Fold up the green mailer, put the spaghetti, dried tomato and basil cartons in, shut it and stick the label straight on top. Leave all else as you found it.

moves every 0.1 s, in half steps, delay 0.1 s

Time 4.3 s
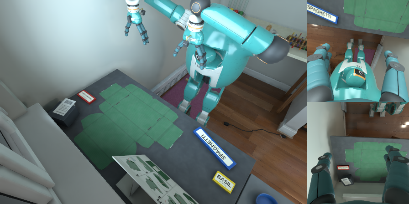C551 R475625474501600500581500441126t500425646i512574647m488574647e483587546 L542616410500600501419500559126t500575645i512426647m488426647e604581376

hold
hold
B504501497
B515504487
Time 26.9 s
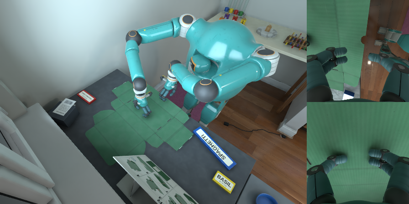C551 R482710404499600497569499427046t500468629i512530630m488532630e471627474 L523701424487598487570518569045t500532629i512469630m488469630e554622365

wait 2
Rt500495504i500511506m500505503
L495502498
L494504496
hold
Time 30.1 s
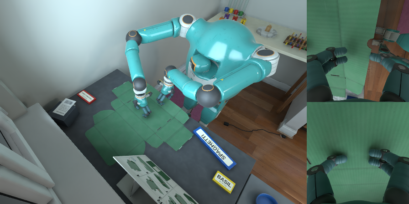C551 R481710403499600497569499427046t500468629i512531630m488531631e471627474 L520705420494600494572508569047t500534630i512469630m488469630e556626361

L482476484511500486500t500495498e507488486
L478478481514500487500t500494498e509490485
Ri500516506m500503502 L478480481512500488500
L491494491504500498500t500492497
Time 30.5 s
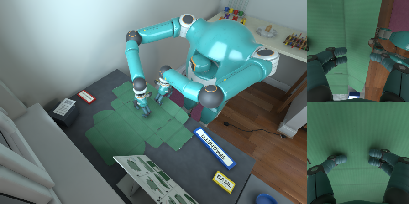C551 R481710403499600497569499427046t500468629i512531630m488531631e471627474 L517700418503600503572496569049t500535631i512469630m488469630e557624358

L504508505494498507500
R501538508 L512514512488498512500
L513512514485500515500t500493497
L516502517482500519500t500495497
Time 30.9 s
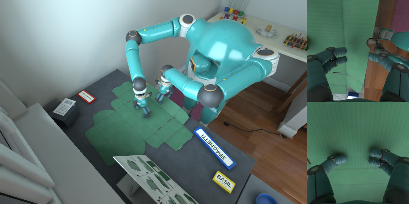C551 R481710403499600497569499427046t500468629i512531630m488531631e471627474 L519701420498600498572503570044t500530629i512469630m488469630e557623359

L517492519482500519500t500497498
Rm500502502 L512492512490500511500t500502500
Lt500505502
Rt500494504 L497502497500500500500
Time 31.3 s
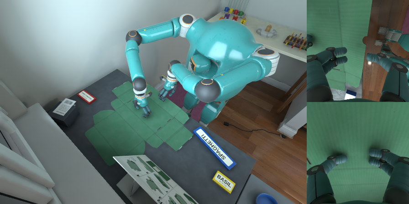C551 R481710403499600497569498427046t500468629i512531630m488532631e471627474 L522700423487598488571518569041t500528627i512469630m488469630e554620363

hold
L497504499
Rt500495504 L500516500
L500528500
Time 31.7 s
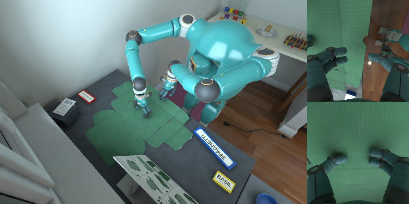C551 R481710403499600497569499427046t500468629i512531630m488532631e471627474 L522700422487598488571518569045t500531629i512469630m488469630e554620363

L499532498
L499530498
Rm500501502 L495526494
Ri500516507 L489522490
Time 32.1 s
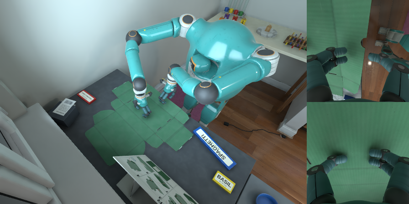C551 R481710403499600497569499427046t500468629i512531630m488532631e471627474 L522707423487598488571518568045t500531629i512469630m488469630e554624364

L482512484e501498497
L481502482
L482494479499500503500
L485486476495502504500
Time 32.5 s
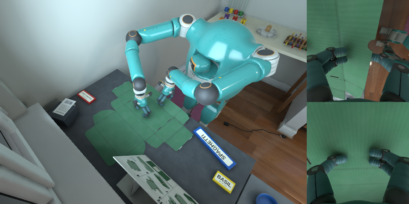C551 R481710403499600497569498427046t500468629i512531630m488532631e471627474 L519708419487598488571518569045t500532629i512469630m488469630e555625363

L494474468496506506500
L501466458498508505500
Rm500500501 L504464450500514504500
L503468444502518504500
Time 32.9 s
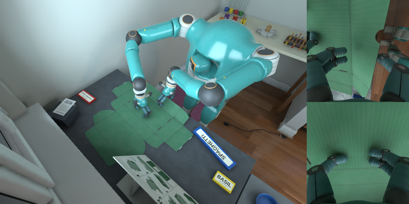C551 R481710403499600497569498427046t500468629i512532630m488532631e471627474 L519703413482597486573523565048t500534630i512469630m488469630e557621358

Rt500494503 L499472439503520501500
L494478437504518500500t500495498
Ri500512506 L488484438504518500500e541474455
Rt500495503i500509506 L482490436502516499500t500494497e538480463
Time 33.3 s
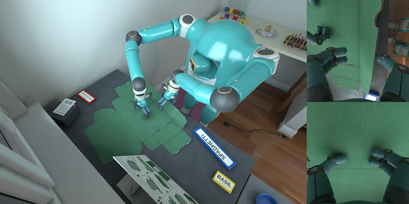C551 R481710402499600496569498427049t500468629i512536631m488532631e471627474 L519697401478597491580523555049t500536631i512469630m488469630e566615347

L476502436502512499500t500493497e535492469
R504540514i500507506 L472512438502508499500
Rt500495503i500506506m500499500 L473528444t500493498
R502542514i500505507 L474536450
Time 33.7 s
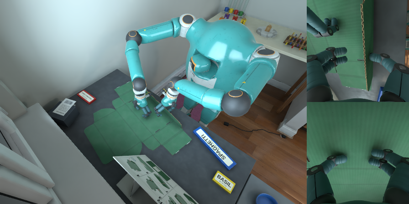C551 R481710402499600496568497427049t500468629i512536631m488531631e471627474 L515698389478597494585522548047t500533629i512469630m488469630e572613341

R502542514t500496503i500504507 L481528467500500500500
Ri500503507 Lt500496500
Rt500497503i500503507
Ri500502507 Lt500497501
Rt500498503i500501507 Lt500497502
Ri500500507 L496506491
Rt500499503 L505494502498506501500t500497502
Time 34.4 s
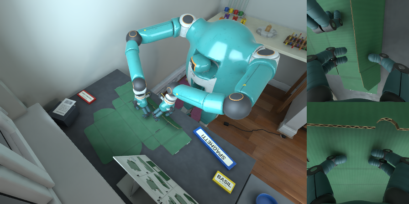C551 R482710402500600496568497427049t500467629i512535631m488531631e472627474 L513701385478597495585522548045t500531627i512469630m488469630e574615340

Ri500499506 L518482516500512500500t500497502
Ri500498506 L527478527500516500500t500498502
Rt500500503i500497506 L534482533500520500500t500499501
R500540515i500496506 L539494533500522500500t500500501e505486496
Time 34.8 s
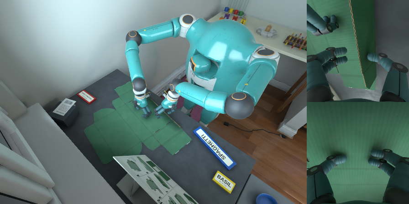C551 R482710402500600496568497427049t500467629i512535631m488531631e471627474 L517697388477597496588522542043t500529630i512469630m488469630e575613339

Rt500501503m500500499 L542504530500522500500t500501500
Ri500495505 L547512521502518499500
Ri500494505 L545518513502512499500t500502499
Rt500501501i500495502m500499500 L528514505t500502499
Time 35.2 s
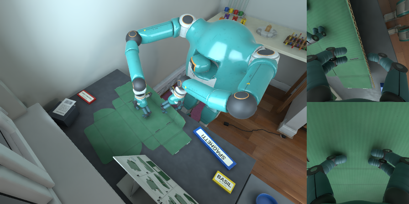C551 R482710402500600496568497427049t500467629i512535631m488530630e471627474 L527697395476597499593523528043t500530631i512469630m488469630e577612338

Rt500503500i500494500m500497500
Rt500504500 L498502501
Rt500504500i500492500
Rt500502501i500494501m500500501 L500496500
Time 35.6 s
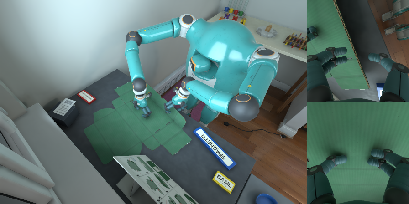C551 R481710402499600497569498427047t500468628i512535629m488529630e471627473 L530699396477597500594523526045t500532630i512469630m488469630e578613337

R500526511i500495502 L505464502
R501514508502500499500t500501502i500497502m500501501 L511428506
R500500504t500500502 L511410504e517430499
R499486503 L506416499
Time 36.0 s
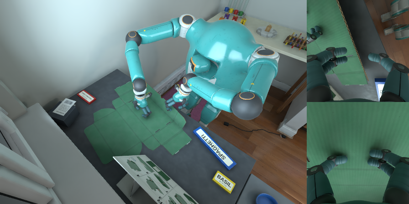C551 R481710403499600497569498427044t500469628i512532629m488529629e471627474 L532691396476597500594523526045t500532630i512469630m488469630e579608336

R500464504m500501501 L494448496
R503454507503500501500t500499501i500501501m500502501 L482484495
R503472507t500499500 L485502496
Rm500501500
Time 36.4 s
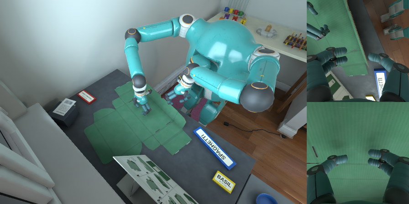C551 R481703404499600498569499427044t500469629i512530630m488530630e471623475 L531678396476597500594523526045t500532630i512469630m488469630e582599336

hold
R500500500500500500500 L500500500
B503502493
B510507479
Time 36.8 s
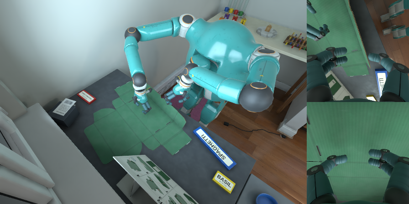C551 R482702404499600498569500427046t500468629i512531631m488531631e471622475 L530678396477597500594522526045t500532630i512469630m488469630e582599336

B517512466
B518512465
B512508477
hold
